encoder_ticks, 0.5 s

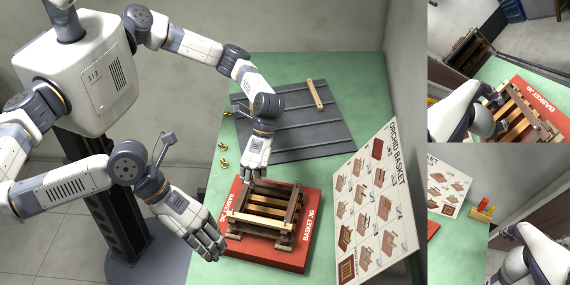R joints 106 61 -93 102 -105 71 -136, 599 -301 429, 0 0 -100, 100 0 0, 96, tips 15 -12 123, 21 106 124, 4 106 125, -13 107 122, -28 104 102. L joints 50 30 -54 90 81 -73 -45, 533 61 192, 1 -1 -100, -2 100 -1, 26, tips 15 -26 124, 24 -67 125, 6 -68 125, -10 -41 66, -21 -39 59. Torso joints 840. Base. Camera 968 -680 1198, -43 57 -70, 86 49 -12
3256,2740,987,3208,854,2860,500,96,15,-12,123,21,106,124,4,106,125,-13,107,122,-28,104,102,2621,2389,1433,3072,2969,1213,1538,26,15,-26,124,24,-67,125,6,-68,125,-10,-41,66,-21,-39,59,840,0,0,2048

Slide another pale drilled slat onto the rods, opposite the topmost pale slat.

3257,2740,987,3208,854,2861,500,96,15,-12,123,21,106,124,4,106,125,-13,107,122,-28,104,102,2542,2622,1492,3180,3160,1108,1255,26,15,-27,124,24,-67,125,6,-68,125,-10,-41,66,-21,-39,60,839,0,0,2048
